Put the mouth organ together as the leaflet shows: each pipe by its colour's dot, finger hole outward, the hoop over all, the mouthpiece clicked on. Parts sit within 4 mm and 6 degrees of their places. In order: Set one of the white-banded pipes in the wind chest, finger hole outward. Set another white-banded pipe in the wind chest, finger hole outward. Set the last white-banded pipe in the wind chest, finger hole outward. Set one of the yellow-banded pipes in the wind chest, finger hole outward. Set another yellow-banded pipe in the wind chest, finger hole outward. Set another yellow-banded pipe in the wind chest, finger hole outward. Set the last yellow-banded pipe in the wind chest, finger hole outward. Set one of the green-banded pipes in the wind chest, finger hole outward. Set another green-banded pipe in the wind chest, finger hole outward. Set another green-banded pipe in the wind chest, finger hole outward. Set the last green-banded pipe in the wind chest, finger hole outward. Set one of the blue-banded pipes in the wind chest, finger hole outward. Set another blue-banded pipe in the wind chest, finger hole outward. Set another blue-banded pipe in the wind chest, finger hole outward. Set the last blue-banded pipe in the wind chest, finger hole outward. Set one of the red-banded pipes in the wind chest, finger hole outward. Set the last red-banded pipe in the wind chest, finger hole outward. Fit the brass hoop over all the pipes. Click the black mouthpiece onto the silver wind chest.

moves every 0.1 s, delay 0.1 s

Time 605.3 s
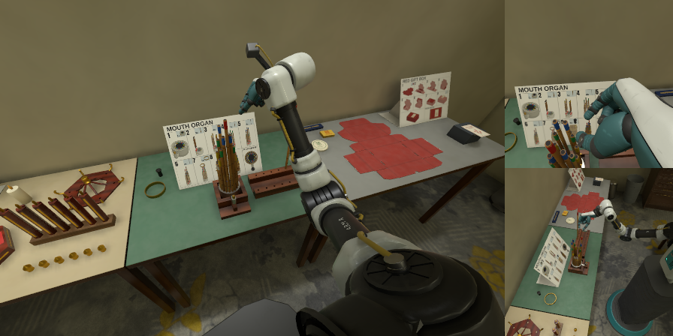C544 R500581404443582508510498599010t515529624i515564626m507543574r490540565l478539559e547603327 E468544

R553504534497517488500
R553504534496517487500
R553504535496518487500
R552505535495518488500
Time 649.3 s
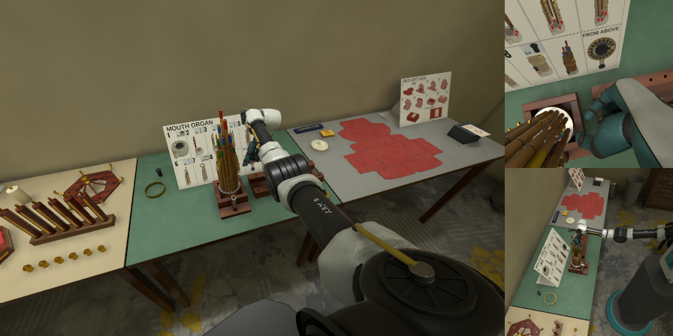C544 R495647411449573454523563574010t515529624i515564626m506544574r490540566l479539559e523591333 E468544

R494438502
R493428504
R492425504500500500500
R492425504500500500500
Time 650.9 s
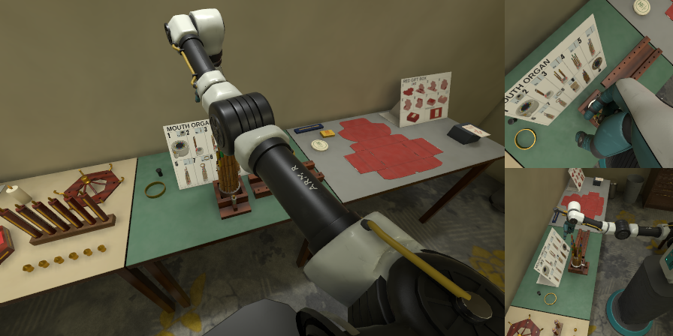C544 R457583412441581495571555544010t515529624i515564626m506544574r490540566l479539559e494553329 E468544

R466543477500519497500
R477559480499511498500
R485568483499505499500
R490566486500502500500
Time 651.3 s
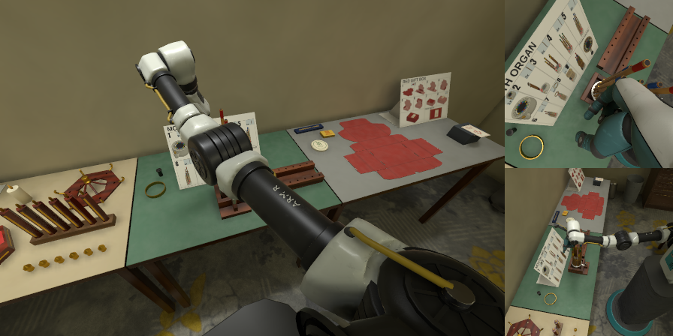C544 R447604405444583506580552529010t515529624i515564626m506544574r490540566l479539559e488569323 E468544

R492562487
R492551489
R491537492
R492524496500501500500
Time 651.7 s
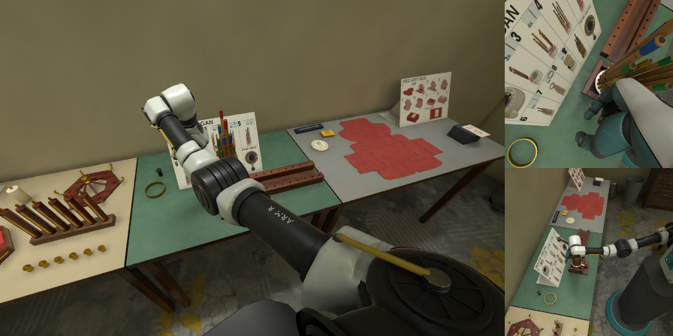C544 R443626401444582506580553529010t515529624i515564626m506544574r490540566l479539559e487582319 E468544

R495510498
hold
R500498498
hold
hold
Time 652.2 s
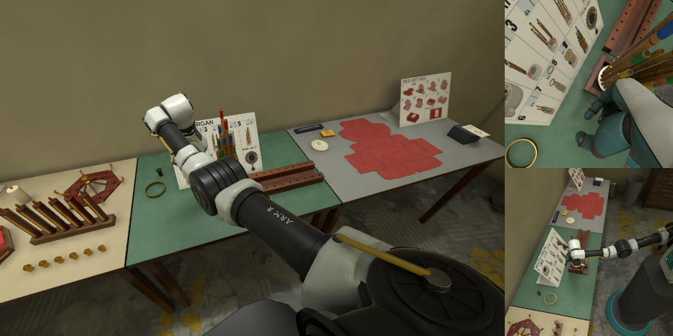C544 R442629401444582506580553528010t515529624i515564626m506544574r490540566l479539559e486581319 E468544

R501489499
R501477500
R503458501501499500500
R504445502
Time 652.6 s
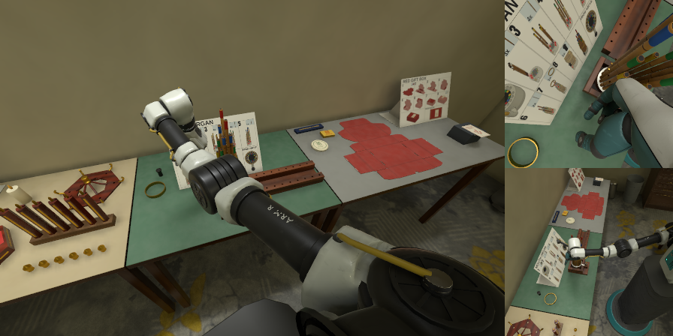C544 R442622402444582506580553528010t515529624i515564626m506544574r490540566l479539559e486579319 E468544

R505435502
R505430503
R506429503501498499500
R507430505502497498500
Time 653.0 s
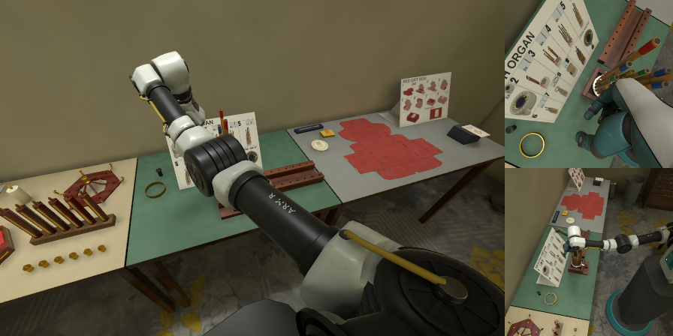C544 R444596404444582507580552530010t515529624i515564626m506544574r490540566l479539559e486564322 E468544

R512439508506493496500
R517452513511488494500
R521472517516483494500
R522486519518481495500
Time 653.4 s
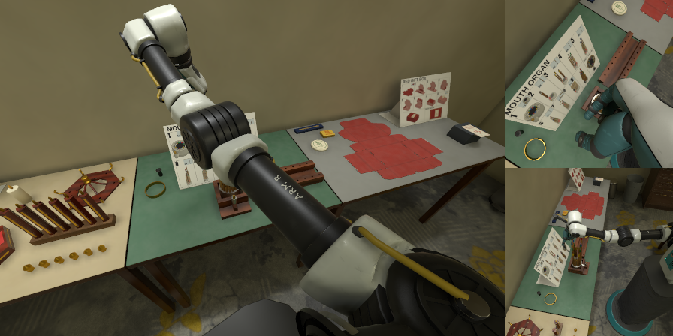C544 R451577409448585510577542547010t515529624i515564626m506544574r490540566l479539559e488556325 E468544

R523497519520480496500
R523499518520479497500
R523500518520478499500
R523499518520478501500
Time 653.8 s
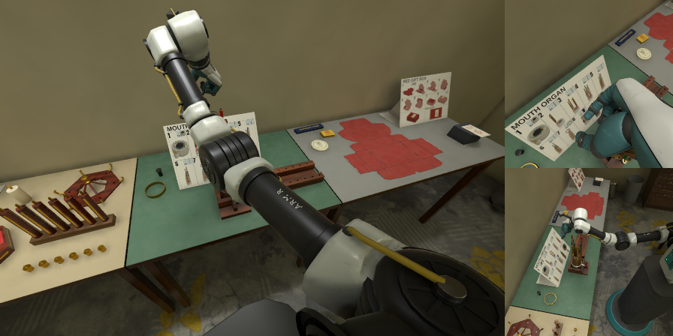C544 R460576418447583517561523576010t515529624i515564626m506544574r490540566l479539559e493574326 E468544

R524500518520477503500
R525499519520477505500
R525499520518478506500
R525500520515482507500
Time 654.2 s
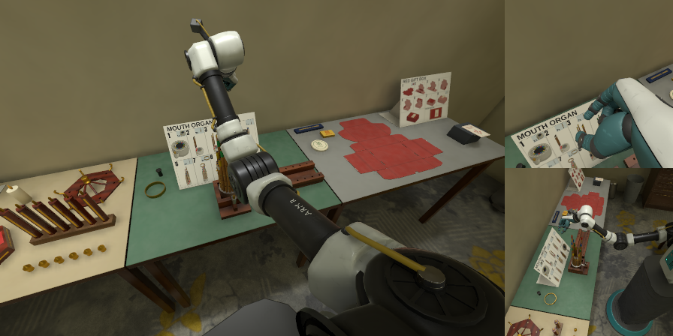C544 R469576426437575520533503594010t515529624i515564626m506544574r490540566l479539559e507587330 E468544

R517504517510487505500
R505510513
R497510506501498501500
hold
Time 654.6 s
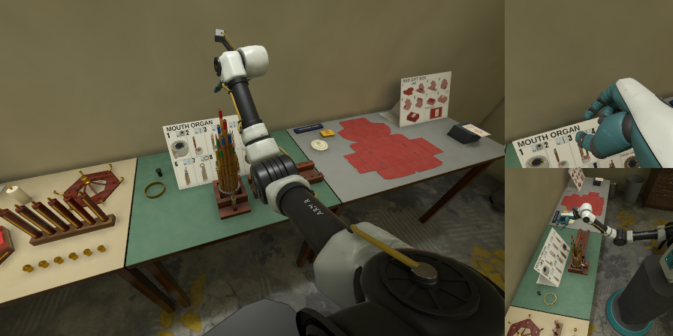C544 R472580432432571518522496597010t515529624i515564626m506544574r490540566l479539559e514589331 E468544

hold
hold
R501498499
hold
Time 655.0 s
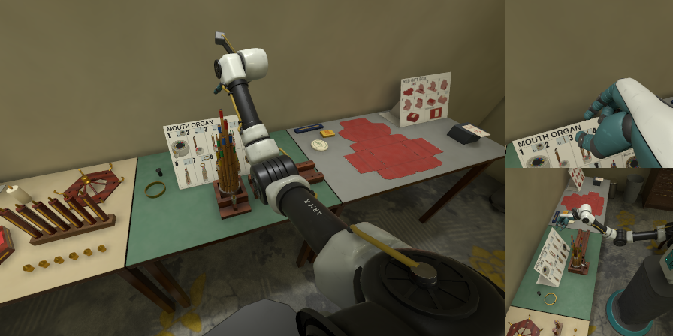C544 R472580432432571519522496597010t515529624i515564626m506544574r490540566l479539559e515590331 E468544

hold
B500501500
B501505499
B503512497
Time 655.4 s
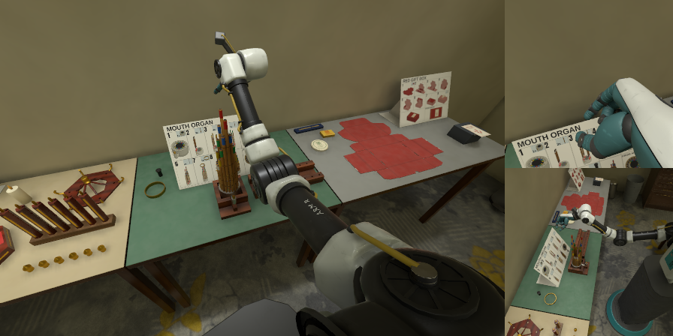C544 R472580432432571519522496597010t515529624i515564626m506544574r490540566l479539559e514590331 E468544

B505521494
B507529492
B509537490
B511544488
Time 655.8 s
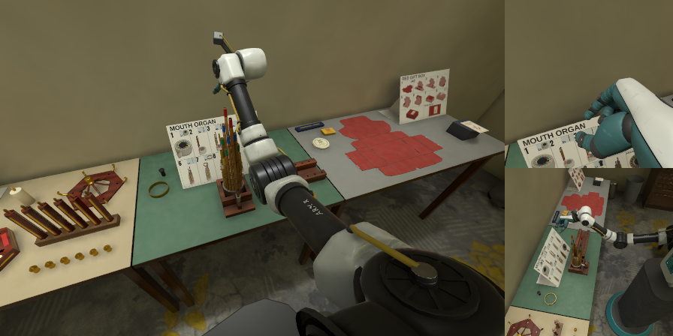C544 R471580432432571519522496597010t515529624i515564626m506544574r490540566l479539559e513589331 E468544

B513550487
B515555486
B516560484
B517564482
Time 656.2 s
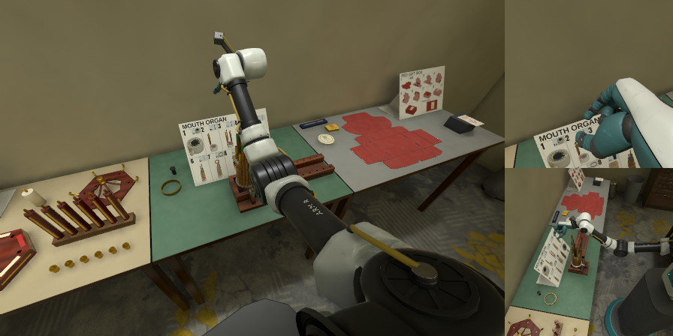C544 R471580432432571519522496597010t515529624i515564626m506544574r490540566l479539559e514589331 E468544

B518568482
B518570481
B518571481
B518571481
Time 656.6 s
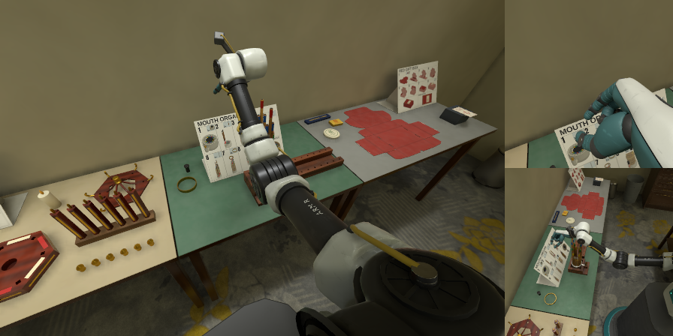C544 R472580432432571519522496597010t515529624i515564626m506544574r490540566l479539559e515590331 E468544

B519572481
B519570481
B518568482
B516563483
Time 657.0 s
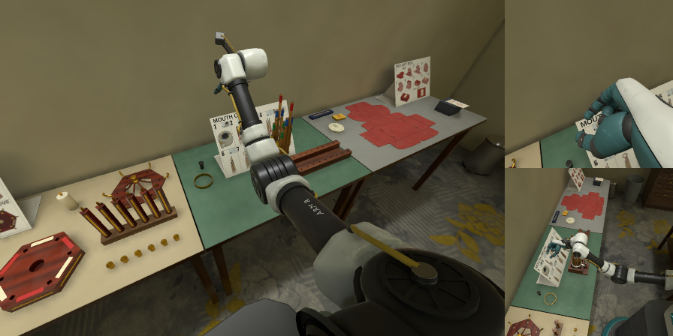C544 R472580432432571519522496597010t515529624i515564626m506544574r490540566l479539559e515589332 E468544

B515559484
B514554485
B513549487
B511542489
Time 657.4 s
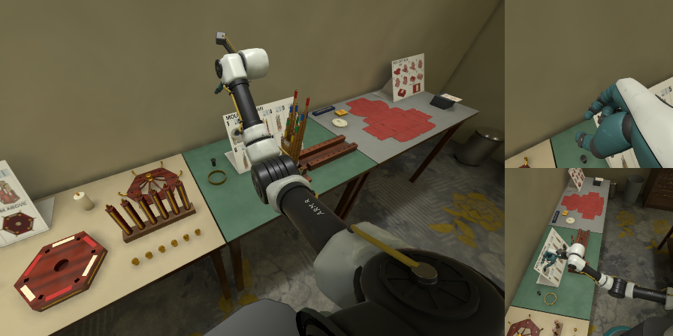C544 R473580433432571519522496597010t515529624i515564626m506544574r490540566l479539559e516590332 E468544

B509536491
B507528492
B505520494
B503512497
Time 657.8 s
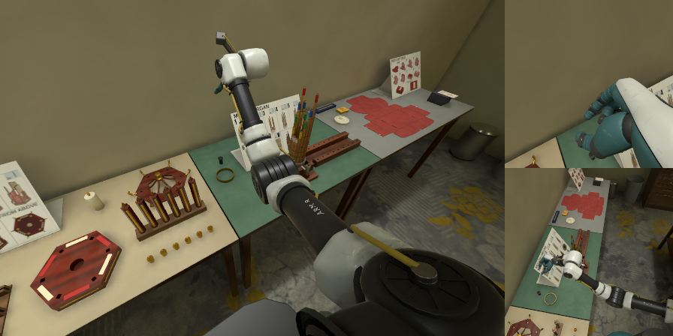C544 R473580432432571519522496597010t515529624i515564626m506544574r490540566l479539559e517590332 E468544

hold
hold
hold
hold
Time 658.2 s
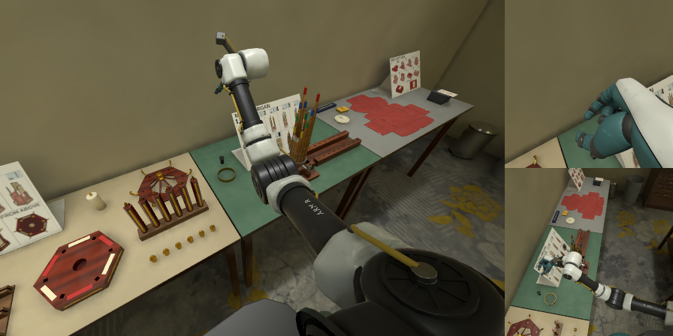C544 R472580432432571519522496597010t515529624i515564626m506544574r490540566l479539559e515590331 E468544

hold
hold
hold
hold
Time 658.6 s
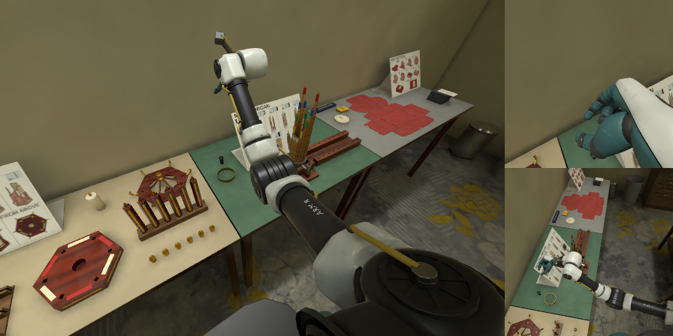C544 R472580432432571519522496597010t515529624i515564626m506544574r490540566l479539559e515590331 E468544

hold
hold
hold
hold
